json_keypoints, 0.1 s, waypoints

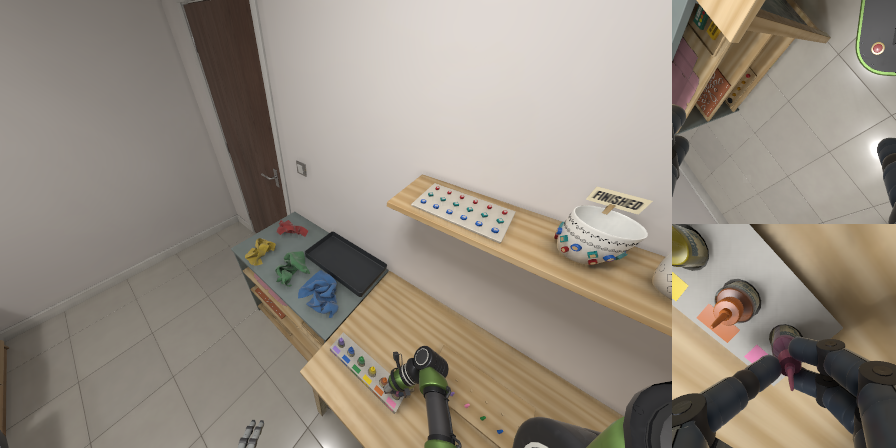R 334 -232 864, -2 -2 -100, 12 -99 2, 4, tips 0 -10 144, 12 12 147, -12 10 146. L 166 212 1011, 48 -5 -88, -87 8 -48, 126, tips 0 75 145, 12 -74 147, -12 -74 147. Base. Camera 114 -3 1845, 76 -3 -65, -4 -100 0
{"right": {"points": [336.3, -229.0, 983.7, 332.5, -219.5, 863.6, 335.3, -243.6, 864.0], "thumb": [0.0, -10.4, 143.7], "index": [11.5, 11.8, 146.5], "middle": [-11.5, 10.0, 145.8]}, "left": {"points": [108.0, 217.6, 1116.5, 101.7, 217.8, 976.2, 229.3, 206.4, 1046.5], "thumb": [0.0, 75.2, 145.4], "index": [11.5, -74.1, 146.5], "middle": [-11.5, -74.1, 146.5]}, "base": [0.0, 0.0, 0.000]}

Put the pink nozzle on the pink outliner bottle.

{"right": {"points": [336.8, -231.2, 981.7, 339.9, -222.7, 861.6, 329.4, -239.8, 861.8], "thumb": [0.0, -3.0, 140.1], "index": [11.5, 3.8, 143.6], "middle": [-11.5, 5.0, 144.1]}, "left": {"points": [108.5, 217.5, 1116.6, 102.0, 217.7, 976.3, 229.6, 206.3, 1046.5]}}
